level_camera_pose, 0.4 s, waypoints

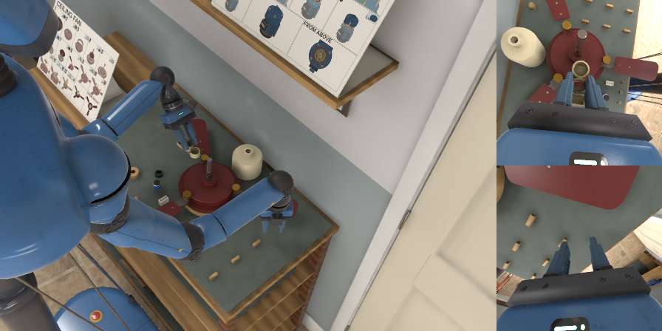R 162 1397 889, 0 100 0, 100 0 6, 38. L -107 1290 1124, 37 83 -41, -74 0 -67, 25. Base. Camera 2284, 5 78 63, 100 -6 0
R541849472500600500600500506038 L473822531537583459426500433025 B500500500

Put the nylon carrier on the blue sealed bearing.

R540849472500600500600500507038 L485812520538583459426500432000
